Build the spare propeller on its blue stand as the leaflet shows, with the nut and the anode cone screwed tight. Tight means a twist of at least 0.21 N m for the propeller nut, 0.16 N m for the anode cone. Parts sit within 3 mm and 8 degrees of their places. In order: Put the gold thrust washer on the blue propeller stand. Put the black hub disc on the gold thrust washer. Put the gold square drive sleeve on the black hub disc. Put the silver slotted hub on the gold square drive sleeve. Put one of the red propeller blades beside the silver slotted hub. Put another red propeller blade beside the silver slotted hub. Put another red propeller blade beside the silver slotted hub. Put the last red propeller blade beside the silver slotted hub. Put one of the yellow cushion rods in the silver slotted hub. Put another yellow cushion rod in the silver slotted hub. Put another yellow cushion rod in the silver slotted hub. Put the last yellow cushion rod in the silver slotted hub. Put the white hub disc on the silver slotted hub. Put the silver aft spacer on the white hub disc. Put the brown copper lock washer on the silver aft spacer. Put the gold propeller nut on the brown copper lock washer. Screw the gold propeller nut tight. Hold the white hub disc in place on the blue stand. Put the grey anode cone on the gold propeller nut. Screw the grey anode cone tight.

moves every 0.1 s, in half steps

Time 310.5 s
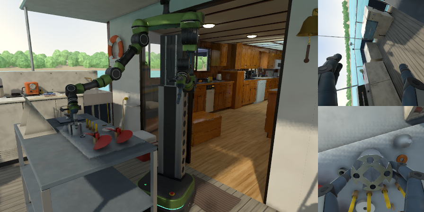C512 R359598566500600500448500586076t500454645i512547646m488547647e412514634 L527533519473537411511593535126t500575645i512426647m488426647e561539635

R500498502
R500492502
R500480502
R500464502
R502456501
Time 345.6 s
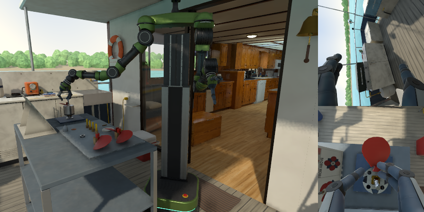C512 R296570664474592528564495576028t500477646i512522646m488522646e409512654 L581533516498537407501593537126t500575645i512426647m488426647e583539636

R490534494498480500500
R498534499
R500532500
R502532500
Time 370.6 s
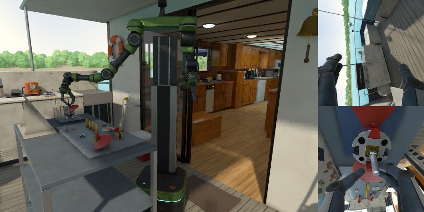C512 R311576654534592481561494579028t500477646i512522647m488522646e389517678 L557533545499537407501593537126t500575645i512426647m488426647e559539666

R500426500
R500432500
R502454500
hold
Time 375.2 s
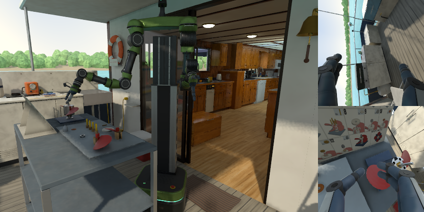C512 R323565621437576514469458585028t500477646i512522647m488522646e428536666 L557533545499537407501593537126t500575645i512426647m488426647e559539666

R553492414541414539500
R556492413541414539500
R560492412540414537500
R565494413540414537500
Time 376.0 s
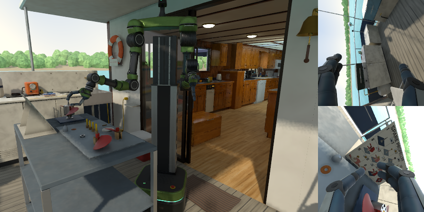C512 R341562594417547469447416513028t500477646i512522647m488522646e442539669 L557533545499537407501593537126t500575645i512426647m488426647e559539666

R582510417539416531500
R585512421539416531500
R588516424541418531500
R589520428541418531500
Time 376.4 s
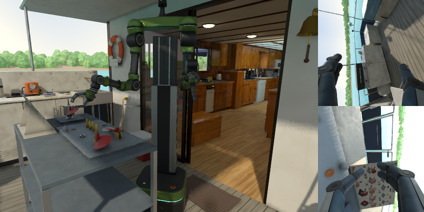C512 R357564578432543440472410468028t500477646i512522647m488522646e445539670 L557533545499537407501593537126t500575645i512426647m488426647e559539666

R592524431541418531500
R593526435540418529500
R596530439542418528500
R595532443542416528500
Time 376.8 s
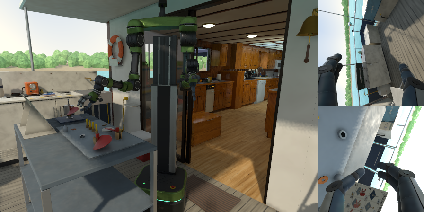C512 R373568566457549424508419443028t500477646i512522647m488522646e446539670 L557533545499537407501593537126t500575645i512426647m488426647e559539666

R596534447544416528500
R595536451544416528500
R596538455545416530500
R595538459545416530500
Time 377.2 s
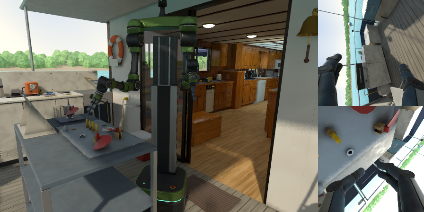C512 R389574558484563424550439438028t500477646i512522647m488522646e445539666 L557533545499537407501593537126t500575645i512426647m488426647e559539666

R596540463547416529500
R593536466549416529500
R592536471549414531500
R590534473551414530500
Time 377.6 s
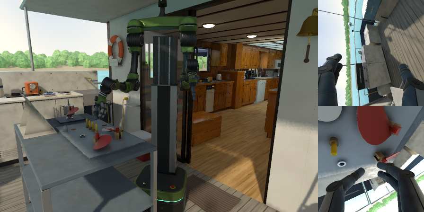C512 R405580552504581441584465458028t500477646i512522647m488522646e445538659 L557533545499537407501593537126t500575645i512426647m488426647e559539666

R589532475551412530500
R585526476553414532500
R581522479556414533500
R578518480558414535500
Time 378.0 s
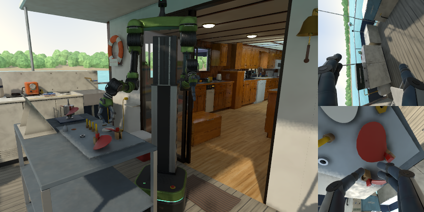C512 R419585549509596472599490498028t500477646i512522647m488522646e446535649 L557533545499537407501593537126t500575645i512426647m488426647e559539666

R574514481558414535500
R570506482558416533500
R564502484557422531500
R554498486552434528500
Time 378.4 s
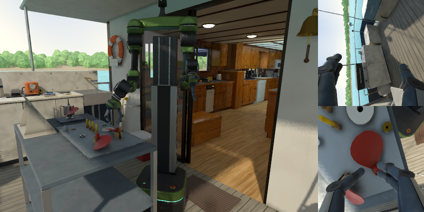C512 R431587547495600506590502543028t500477646i512522647m488522646e451531637 L557533545499537407501593537126t500575645i512426647m488426647e559539666

R542496487543446524500
R529496493531462517500
R517498496521474511500
R510500499
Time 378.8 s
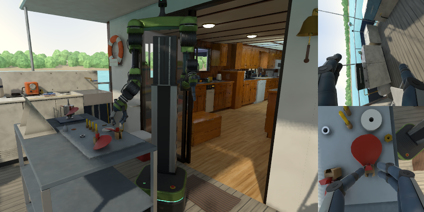C512 R436586546480595523577501564028t500477646i512522647m488522646e455527630 L557533545499537407501593537126t500575645i512426647m488426647e559539666

hold
hold
R499502502500500500500
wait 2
R496510499
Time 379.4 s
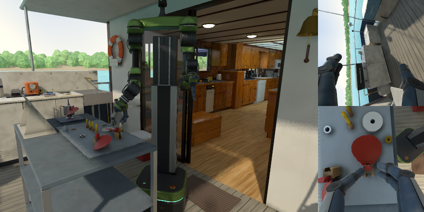C512 R437586545478594526574499567028t500477646i512522647m488522646e455526629 L557533545499537407501593537126t500575645i512426647m488426647e559539666

R493520498500502500500
R488532495500504502500
R486540493
R490542494
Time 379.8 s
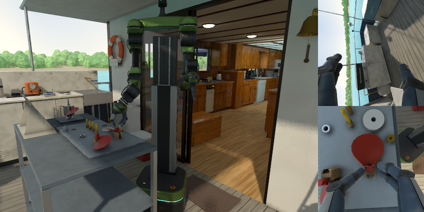C512 R435590545477594526575500566028t500477646i512522647m488522646e455525626 L557533545499537407501593537126t500575645i512426647m488426647e559539666

R494540500
R499530502
R500520502
R500512502
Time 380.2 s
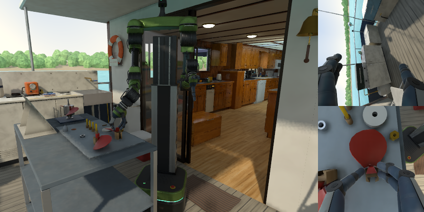C512 R434596544477594527575500566028t500477646i512522647m488522646e455524625 L557533545499537407501593537126t500575645i512426647m488426647e559539666

hold
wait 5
R499500502
hold
hold
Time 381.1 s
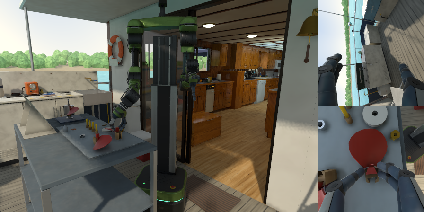C512 R434597544477594526575500566028t500477646i512522647m488522646e455524625 L557533545499537407501593537126t500575645i512426647m488426647e559539666

hold
Rt500504500i500496500m500496500
R500502502t500505500i500490500m500490500
Rt500505500i500495500
Rt500505500i500495500m500495500
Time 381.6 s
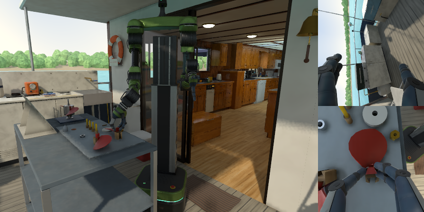C512 R435596544477594526575500566018t500481646i512516647m488517647e455524625 L557533545499537407501593537126t500575645i512426647m488426647e559539666

Rt500505500i500496500m500501500
Rt500503499i500498500m500496499
Rt500507497i500495498m500492497
Rt500511494i500492496m500487495
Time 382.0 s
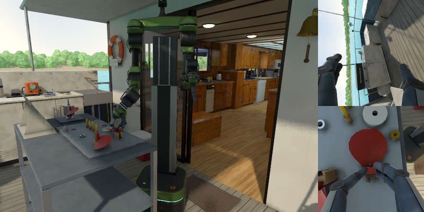C512 R434597544477594526575500566015t500483645i512513646m488517647e455524625 L557533545499537407501593537126t500575645i512426647m488426647e559539666

Rt500512495i500491496
R500502502m500488496
R500500502t500512495m500490497
R500494502
R500486502
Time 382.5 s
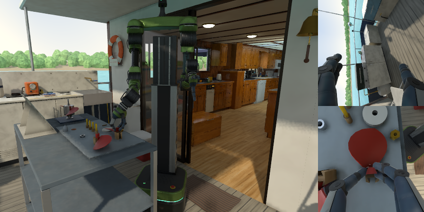C512 R435597544477594526575500566013t500483645i512513646m488514646e455524625 L557533545499537407501593537126t500575645i512426647m488426647e559539666

R500468502
R500452502
R499442502
R499440502
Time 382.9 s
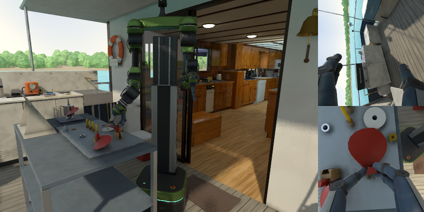C512 R435590544477594526575500566013t500483645i512513646m488514646e455525626 L557533545499537407501593537126t500575645i512426647m488426647e559539666

R499450502
R500462502
hold
R500490502
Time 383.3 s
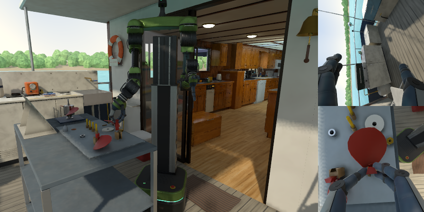C512 R434583544477594526575500566013t500484645i512513646m488514646e454525627 L557533545499537407501593537126t500575645i512426647m488426647e559539666

hold
hold
hold
R490492511500504500500
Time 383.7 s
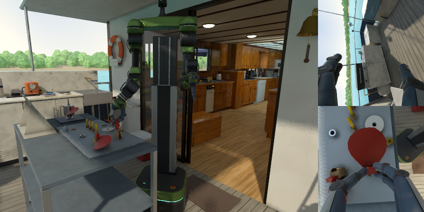C512 R434583544477594526575500566013t500484645i512513646m488514646e454525627 L557533545499537407501593537126t500575645i512426647m488426647e559539666

R479484524500508500500
R451474550500516500500
R427470576500524500500
R404470601500532500500
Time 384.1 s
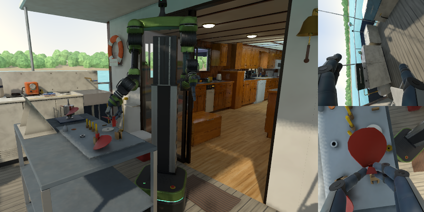C512 R426579552480594528581500558013t500484645i512513646m488514646e452528632 L557533545499537407501593537126t500575645i512426647m488426647e559539666

R390470612502536500500
R384472618502540501500
R384474620502542501500
R384476620502546501500
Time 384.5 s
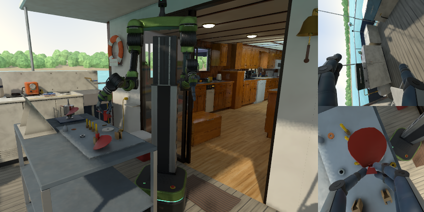C512 R410574568486594531591500541013t500484645i512513646m488514646e446533643 L557533545499537407501593537126t500575645i512426647m488426647e559539666

R384478620502546500500
R384478620502548500500
R384480620502548500500
R384480620502550501500
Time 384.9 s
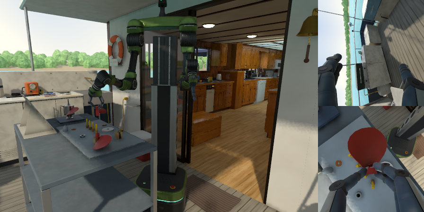C512 R388570590497594534599499513013t500484645i512513646m488514646e441535650 L557533545499537407501593537126t500575645i512426647m488426647e559539666

R384482618502550501500
R384482618502552501500
R384484618502550501500
R384484618500550502500
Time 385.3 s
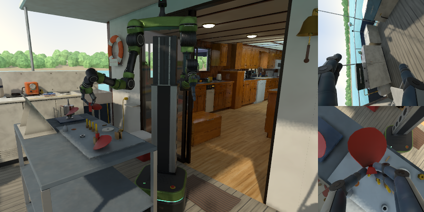C512 R372568606506594534599498487013t500484645i512513646m488514646e434535654 L557533545499537407501593537126t500575645i512426647m488426647e559539666

R384484618500550500500
R382484621500550500500
R382486621502548500500
R383488623502546501500
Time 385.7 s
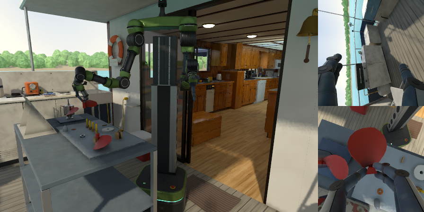C512 R350565628517594531590498457013t500484645i512513646m488514646e424533655 L557533545499537407501593537126t500575645i512426647m488426647e559539666

R380488621502544501500
R381488623502544501500
R381490623500542500500
R384492620500540500500
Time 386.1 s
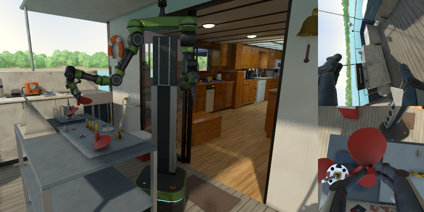C512 R333563645524593527579498438013t500484645i512513646m488514646e410528657 L557533545499537407501593537126t500575645i512426647m488426647e559539666

R389496615500536502500
R404500601500530502500
R422504584500522502500
R447506559500516502500
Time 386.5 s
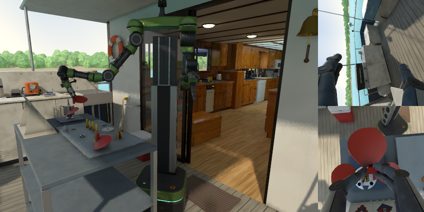C512 R315563663529593521565497424013t500484645i512513646m488514646e394519661 L557533545499537407501593537126t500575645i512426647m488426647e559539666

R466508537
R484508518
hold
hold
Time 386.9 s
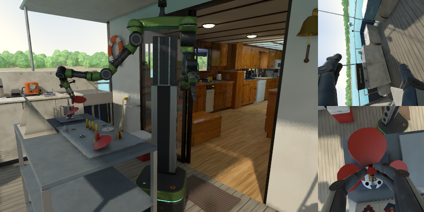C512 R311564666528594521563498422013t500484645i512513646m488514646e390516662 L557533545499537407501593537126t500575645i512426647m488426647e559539666

R502500501500500500500
R502500501
hold
R502502501
R502506501
R502510501
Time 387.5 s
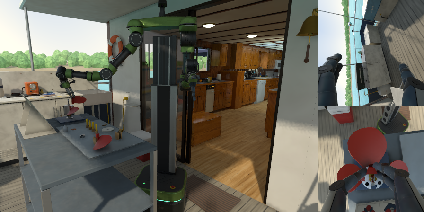C512 R311565666529594521563498422013t500484645i512513646m488514646e390516662 L557533545499537407501593537126t500575645i512426647m488426647e559539666

R502512501
R502514501
R502514500
R502514500
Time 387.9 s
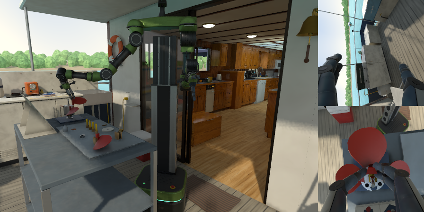C512 R312567666529594521563498422013t500484645i512513646m488514646e390516662 L557533545499537407501593537126t500575645i512426647m488426647e559539666

R502514500
R502514501
R502514501
R500514502
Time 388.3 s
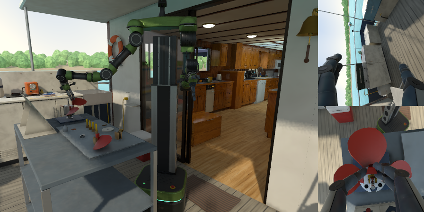C512 R312569666529594521563498422013t500484645i512513646m488514646e390516662 L557533545499537407501593537126t500575645i512426647m488426647e559539666

R500514502
R500514502
R502514501
R502514501
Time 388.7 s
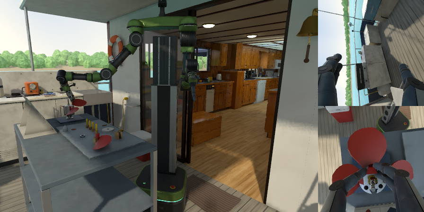C512 R311571666529594521563498422013t500484645i512513646m488514646e390516662 L557533545499537407501593537126t500575645i512426647m488426647e559539666

R502514501
R502514501
R502514501
R502514501
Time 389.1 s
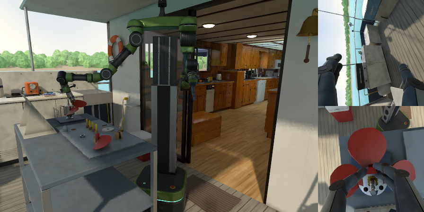C512 R312574666529594521563498422013t500484645i512513646m488514646e390516662 L557533545499537407501593537126t500575645i512426647m488426647e559539666

R502514501
R500514502
R500514502
R502516501
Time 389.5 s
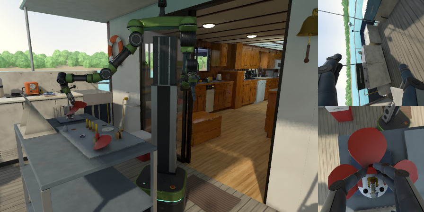C512 R311576666529594521563498422013t500484645i512513646m488514646e390516662 L557533545499537407501593537126t500575645i512426647m488426647e559539666

R502514501
R502512501
hold
hold
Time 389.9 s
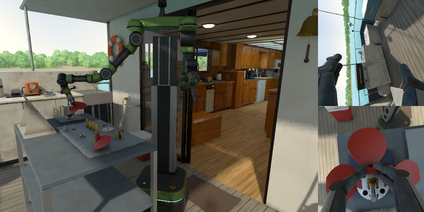C512 R312578666529594521563498422013t500484645i512513646m488514646e390515662 L557533545499537407501593537126t500575645i512426647m488426647e559539666

hold
hold
hold
Rt500512496i500491496m500491497
hold
R504502501
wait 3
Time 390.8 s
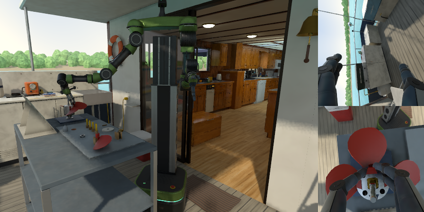C512 R312578666528594521563498422013t500484645i512513646m488514646e390516662 L557533545499537407501593537126t500575645i512426647m488426647e559539666

Rt500506498i500495499m500495499
Rt500501500i500500501m500500501
Rt500498500i500502500m500502500
Rt500497500i500503500m500503500
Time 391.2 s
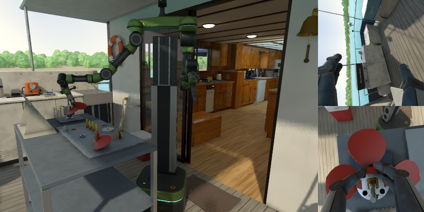C512 R312578666529594521563498422016t500482645i512514646m488515646e390516662 L557533545499537407501593537126t500575645i512426647m488426647e559539666

Rt500496500i500504499m500505500
Rt500495500i500506500m500507500
Rt500495500m500507500
Rt500495500i500504500
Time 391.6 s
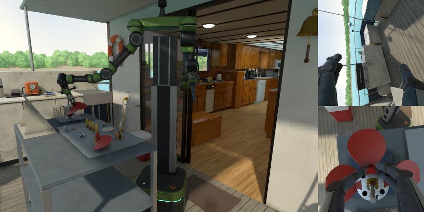C512 R312578666529594521563498422027t500477645i512520646m488521646e390516662 L557533545499537407501593537126t500575645i512426647m488426647e559539666

Rt500498500m500502500
Rt500501500i500502500
R500494502
R500484502
R500462502
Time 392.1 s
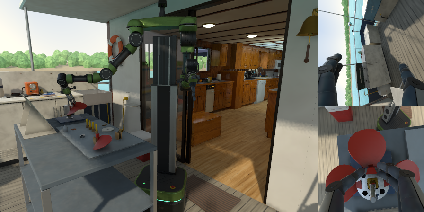C512 R312577666529594521563498422028t500477645i512522646m488522646e390516662 L557533545499537407501593537126t500575645i512426647m488426647e559539666

R502438500
R502426500
R502434500
R502454501
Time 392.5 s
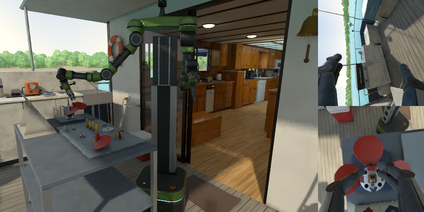C512 R312567666528594521563498422028t500477645i512522646m488522646e391516662 L557533545499537407501593537126t500575645i512426647m488426647e559539666

hold
hold
hold
hold
R499506504500494500500
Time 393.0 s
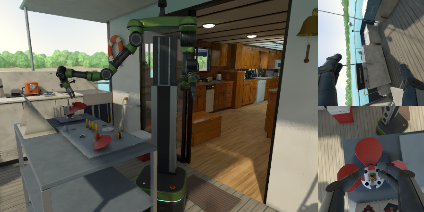C512 R312564666529594521563498422028t500477645i512522646m488522646e391516662 L557533545499537407501593537126t500575645i512426647m488426647e559539666

R496512509500486500500
R492520517500476500500
R487526522500468500500
R486530524500464500500
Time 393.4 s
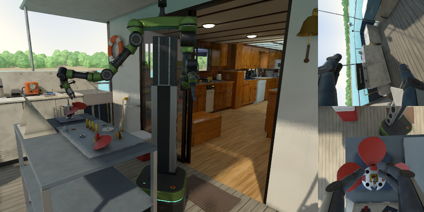C512 R310566668526593524571498429028t500477645i512522646m488522646e392517663 L557533545499537407501593537126t500575645i512426647m488426647e559539666

R487532524500464500500
R492532517500474500500
R496530509
R499530504
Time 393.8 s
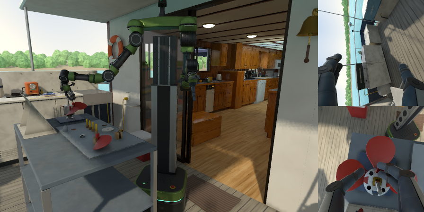C512 R308571671523593528581497442028t500477645i512522646m488522646e394519665 L557533545499537407501593537126t500575645i512426647m488426647e559539666

R500530502
R502528501
R502526501
R502524501
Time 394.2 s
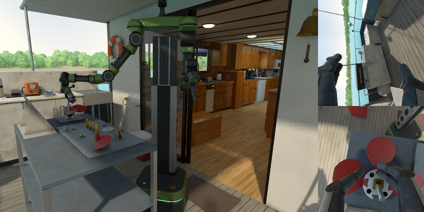C512 R308576671523593528582498442028t500477645i512522646m488522646e394519665 L557533545499537407501593537126t500575645i512426647m488426647e559539666

R502518501
R500512500
hold
hold
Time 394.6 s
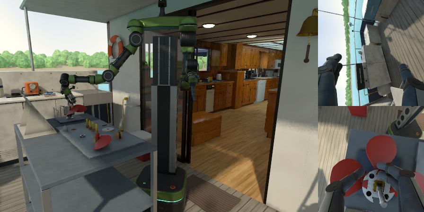C512 R308578671522593528582498442028t500477645i512522646m488522646e394519665 L557533545499537407501593537126t500575645i512426647m488426647e559539666

R502502501
Rm500499501
hold
R502496501
R502484501
